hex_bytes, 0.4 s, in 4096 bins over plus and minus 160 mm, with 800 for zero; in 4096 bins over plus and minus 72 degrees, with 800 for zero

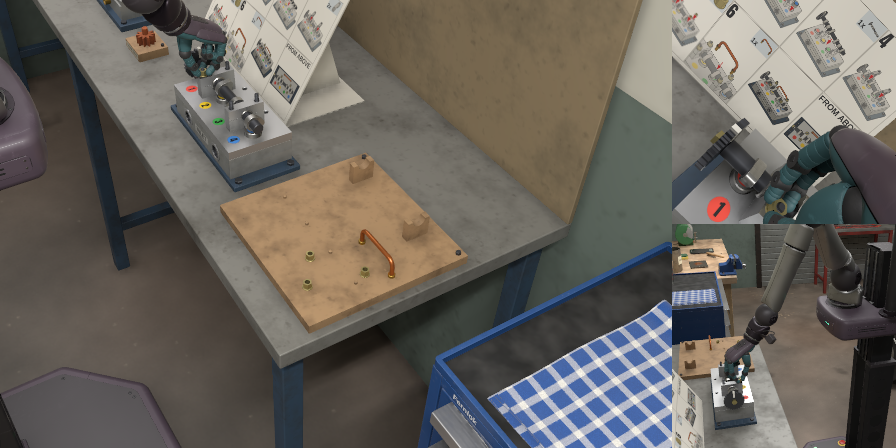R -229 855 1328, -1 100 0, 73 0 68, 5, tips 16 35 123, 24 54 124, 6 56 125, -10 43 56, -22 42 51. Base. Camera 971, 2 69 73, 100 -3 0

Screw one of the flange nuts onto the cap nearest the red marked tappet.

8018047FC803805BE8FFF800800800800800800800800800800800800800800800800800800
